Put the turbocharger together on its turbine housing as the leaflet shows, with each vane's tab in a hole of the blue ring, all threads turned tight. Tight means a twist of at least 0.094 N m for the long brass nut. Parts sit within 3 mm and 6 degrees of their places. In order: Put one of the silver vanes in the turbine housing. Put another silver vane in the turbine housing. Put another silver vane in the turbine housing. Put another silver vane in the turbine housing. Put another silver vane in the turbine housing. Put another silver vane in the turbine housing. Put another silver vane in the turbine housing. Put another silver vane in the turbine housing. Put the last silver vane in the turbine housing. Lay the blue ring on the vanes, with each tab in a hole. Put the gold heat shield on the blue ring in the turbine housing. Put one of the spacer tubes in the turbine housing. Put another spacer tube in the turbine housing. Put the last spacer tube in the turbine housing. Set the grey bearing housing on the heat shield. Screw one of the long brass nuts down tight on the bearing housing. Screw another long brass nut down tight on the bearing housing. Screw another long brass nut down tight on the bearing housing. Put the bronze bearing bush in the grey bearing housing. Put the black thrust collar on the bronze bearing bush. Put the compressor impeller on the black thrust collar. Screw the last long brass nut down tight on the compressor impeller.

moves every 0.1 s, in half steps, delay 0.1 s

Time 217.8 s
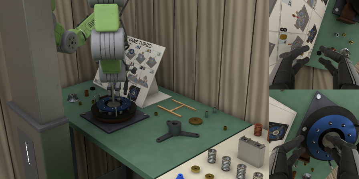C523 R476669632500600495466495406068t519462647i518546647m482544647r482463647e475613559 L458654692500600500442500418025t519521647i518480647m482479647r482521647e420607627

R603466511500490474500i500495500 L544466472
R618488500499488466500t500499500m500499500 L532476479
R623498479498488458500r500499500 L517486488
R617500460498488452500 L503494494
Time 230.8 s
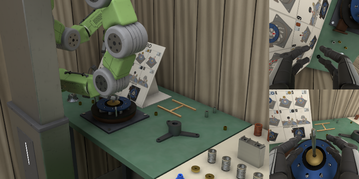C523 R471657619580540545549500413064t518460647i518540647m482541646r482460646e476616538 L467648687500600500442500418025t519521647i518480647m482479647r482521647e422606628

R595456528495502510500
R616478514490502521500
R624490497485502531500
R625494485483502538500
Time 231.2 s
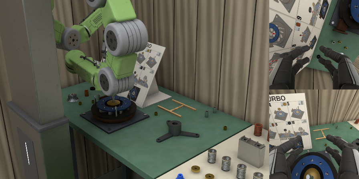C523 R491649623575551542548500412064t518460647i518540647m482540647r482460646e480614527 L467648687500600500442500418025t519521647i518480647m482479647r482521647e422606628

R625494481482504542500
R625494477482504544500
R627494479480502544500
R627494479480502542500
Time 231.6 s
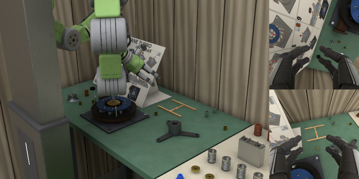C523 R516649619556577531546503411064t518460647i518540647m482540647r482460646e473612526 L467648687500600500442500418025t519521647i518480647m482479647r482521647e422606628

R629496481478502542500
R631498479478504542500
R629502479478504542500
R625516479478504542500
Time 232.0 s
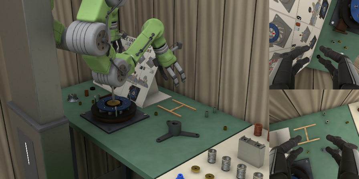C523 R542650615530594517544502410064t518460647i518540647m482540647r482460646e481608547 L466648687500600500442500418025t519521647i518480647m482479647r482521647e422606628

R613538480479502538500
R591568482482502530500
R565592484488502521500
R537602491491502511500
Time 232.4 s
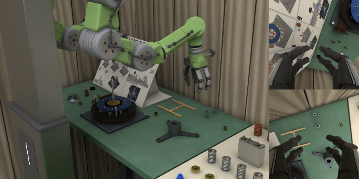C523 R563661611504600503542501409064t518460647i518540647m482540647r482460646e503603561 L467648687500600500442500419025t519521647i518480647m482479647r482521647e422606628

R518594494496500504500
R504576498
R498550498
R496524498
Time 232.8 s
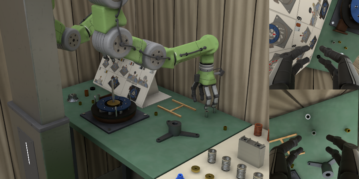C523 R567678610499600500542500409064t518460647i518540647m482540647r482460646e507606563 L467648687500600500442500418025t519521647i518480647m482479647r482521647e422606628

hold
R498500500
hold
R498506500t500505500i500495500m500495500r500505500
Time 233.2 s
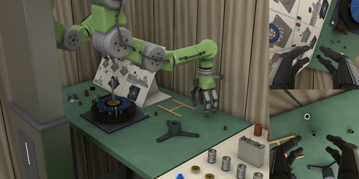C523 R567680610500600500542500409064t518460647i518540647m482540647r482460646e506606563 L467648687500600500442500418025t519521647i518480647m482479647r482521647e422606628

R498520498t500511500i500489500m500489500r500511500
R498530498t500512500i500488500m500488500r500512500
R498532498t500513500i500488500m500488500r500512500
R500524500t500506500i500489500m500489500r500511500
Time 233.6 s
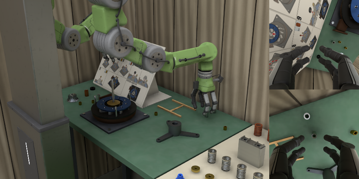C523 R567684610500600500542500409043t518471647i518530647m482530647r482470646e507607564 L467648687500600500442500418025t519521647i518480647m482479647r482521647e422606628

R498512498t500506500i500495500m500495500r500505500
Rt500504500i500496500m500495500r500505500
Rt500507498i500494498m500494498r500506498
Rt500501500i500498500m500498500r500501500
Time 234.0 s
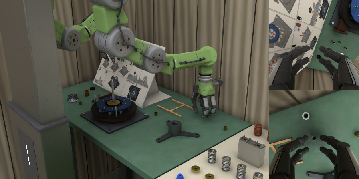C523 R567687610500600500542500409027t518479647i518522647m482522647r482478646e507608564 L467648687500600500442500418025t519521647i518480647m482479647r482521647e422606628

Rt500504500i500496500m500496500r500504500
Rt500504501i500497501m500497501
Rt500505500i500496500m500496500
Rt500505500i500495500m500495500r500504500
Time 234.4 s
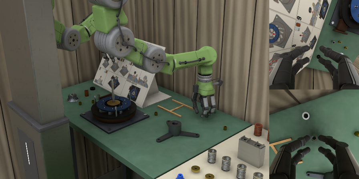C523 R567687610500600500542500409017t518484647i518517647m482517647r482482646e507608564 L467648687500600500442500418025t519521647i518480647m482479647r482521647e422606628

Rt500506500i500495500m500495500r500504501
Rt500501500i500499500m500495500
Ri500500499m500495500r500505500
Rt500499499i500500499m500495500r500506500
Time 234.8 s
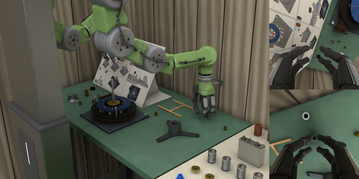C523 R567687610500600500542500409014t518486647i518516647m482512647r482486647e507608564 L467648687500600500442500418025t519521647i518480647m482479647r482521647e422606628

Rm500495500
Rm500495500r500505500
Rt500502499i500498499m500499499r500502499
Rt500507497i500491497m500493496r500508496
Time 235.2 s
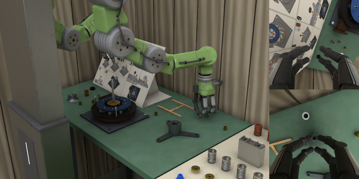C523 R567687610500600500542500409015t518486647i518516647m482507647r482492647e507608564 L467648687500600500442500418025t519521647i518480647m482479647r482521647e422606628

Rt500511496i500486494m500488493r500513493
Rt500511496i500483494m500485493r500515493
Ri500484494r500514493
Rm500487494
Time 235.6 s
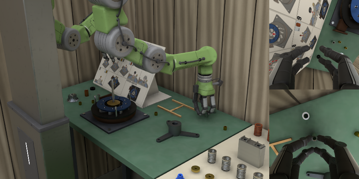C523 R567687610500600500542500409011t518488646i518514646m482505645r482494645e507608564 L467648687500600500442500418025t519521647i518480647m482479647r482521647e422606628

hold
hold
R490478497500498500500
R475456494500492500500
R441450487500476500500
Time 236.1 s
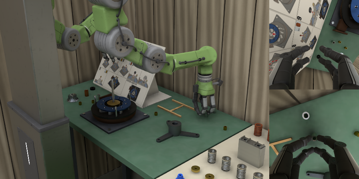C523 R566684610500600500543500410011t518488646i518514646m482505645r482494645e504608562 L467648687500600500442500418025t519521647i518480647m482479647r482521647e422606628

R408456480498462500500
R383462474498454500500
R375464475500452502500
R373468473498450502500
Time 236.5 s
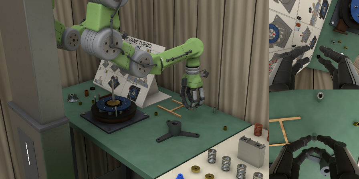C523 R547675606501600501565500424011t518488646i518514646m482505645r482494645e488609551 L467648687500600500442500418025t519521647i518480647m482479647r482521647e422605628

R373470475498448502500
R373470475498448502500
R373470473498450502500
R373468471498450502500
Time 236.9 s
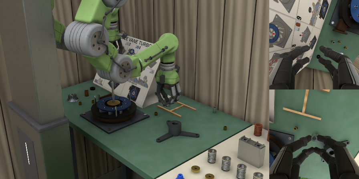C523 R521668601502600500588499452011t518488646i518514646m482505645r482494645e473607537 L467648687500600500442500418025t519521647i518480647m482479647r482521647e422605628

R373468473498450504500
R373470473498448504500e486502431 Le500498500
R375472473498448504500
R379476472500452502500
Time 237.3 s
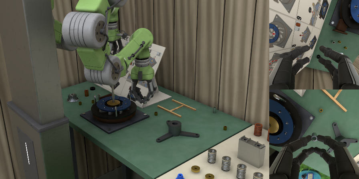C523 R496662596501600500599499486011t518488646i518514646m482505645r482494645e470606522 L467648687500600500442500418025t519521647i518480647m482479647r482521647e422605628

R389480475500456502500
R416500479498466502500
R445514487498478504500
R471514492
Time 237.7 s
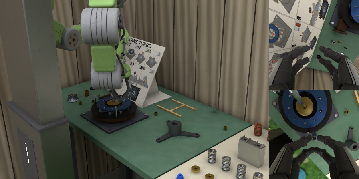C523 R476660592501600500599499514011t518488646i518514646m482505645r482494645e475604515 L467648687500600500442500418025t519521647i518480647m482479647r482521647e422605628

R490504497500496502500
hold
hold
R498500498
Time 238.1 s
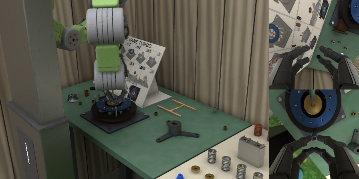C523 R474661591500600500599500517011t518488646i518514646m482505645r482494645e476604514 L467648687500600500442500418025t519521647i518480647m482479647r482521647e422605628

hold
R498506498
R496514498
R496516500e500516502 Le500498500
R498516500e500520502 Le500496500
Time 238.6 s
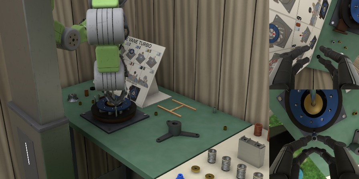C523 R473663591500600500599500517011t518488646i518514646m482505645r482494645e476606514 L467648687500600500442500418025t519521647i518480647m482479647r482521647e422605628

R500526498
R500536498
R500542498
R498540500
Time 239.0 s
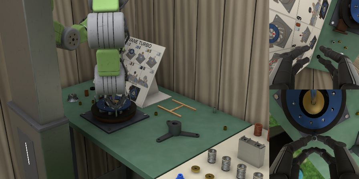C523 R474669591500600500599500517011t518488646i518514646m482505645r482494645e476609514 L467648687500600500442500418025t519521647i518480647m482479647r482521647e422605628

R498532498
R500520498
R500510498
hold
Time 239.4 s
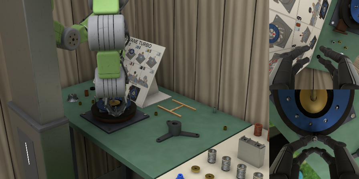C523 R474675591500600500599500517011t518488646i518514646m482505645r482494645e476610514 L467648687500600500442500418025t519521647i518480647m482479647r482521647e422605628

hold
hold
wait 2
R498500500
hold
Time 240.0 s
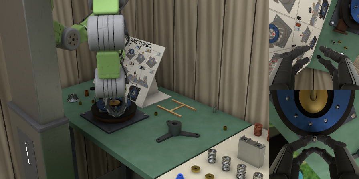C523 R474675591500600500599500517011t518488646i518514646m482505645r482494645e476610514 L467648687500600500442500418025t519521647i518480647m482479647r482521647e422605628

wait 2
Rt500505498i500492497m500493497r500507497
Rt500501500i500499500m500499500r500501500
Rt500499500i500501500m500501500r500499500
Rt500498500i500501500m500502500r500499500
Rt500498500i500502500m500502500r500498500
Rt500497500i500502500m500503500r500497500
Rt500495500i500506500m500510500r500490500
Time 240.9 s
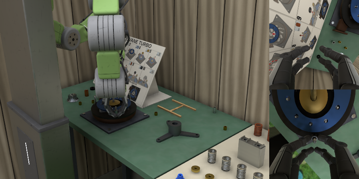C523 R473675591500600500599500517017t518485647i518517646m482508646r482491646e476611514 L467648687500600500442500418025t519521647i518480647m482479647r482521647e422605628

Rt500497500i500504500
Rt500498500i500502500m500508501
Ri500498500r500496501
Ri500498500m500503501
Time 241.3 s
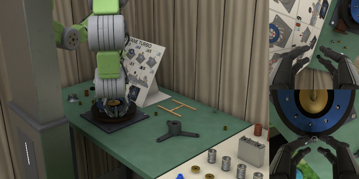C523 R473675591500600500599500517023t518481647i518520646m482518647r482482647e476611514 L467648687500600500442500418025t519521647i518480647m482479647r482521647e422605628

hold
Rm500501500
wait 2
R498474498t500502499i500497499m500497499r500504499 L511500487500504500500
R500448496502504498500t500506498i500492497m500492497r500509497 L526500474500510500500
R510448481509518487500t500501499i500498499m500498499r500503499 L539498461500516500500
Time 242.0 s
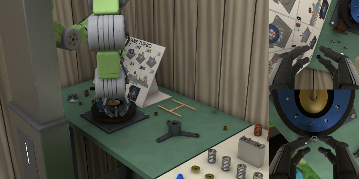C523 R473672592500600501599500516020t518482646i518518646m482518646r482483646e476609514 L468648686500600500441500420025t519521647i518480647m482479647r482521647e422605627

R527466470516534475500t500499501i500502501m500502501r500497501 L544498454500518500500
R565486482522542470500 L540498456500516500500
R601498509526542470500 L531500467500512500500
R619504532526538474500r500499500 L517500483500508498500
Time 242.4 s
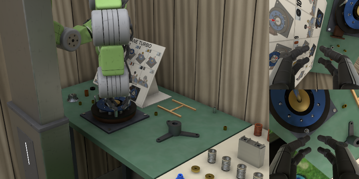C523 R483666589518598510598483492019t518482647i518518646m482517646r482483647e476607505 L477648677499600500432500427025t519521647i518480647m482479647r482521647e424605626

R624506542524534476500
R624506544524530478500
R624504544526528478500
R624504544530526479500
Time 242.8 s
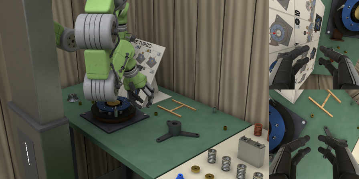C523 R509667597536591520590472465020t518482647i518518646m482518646r482482646e467612511 L478648676500600500430500429025t519521647i518480647m482479647r482521647e424605626

R626506541530526479500
R626506541533526481500
R626506541535524483500
R626504541537526483500
